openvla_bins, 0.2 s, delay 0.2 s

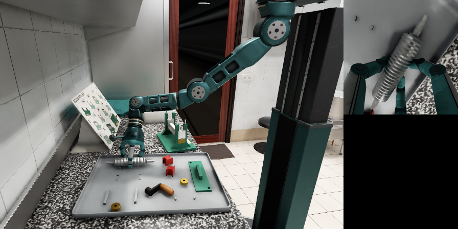R -178 199 919, -16 94 32, -7 -33 94, 38, tips 0 -34 156, 21 12 154, -20 12 153. Base. Camera 1358, 1 -94 -33

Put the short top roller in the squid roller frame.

127 117 123 128 128 128 39 128 128 128 128 128 128 128 128 128 128 128 128
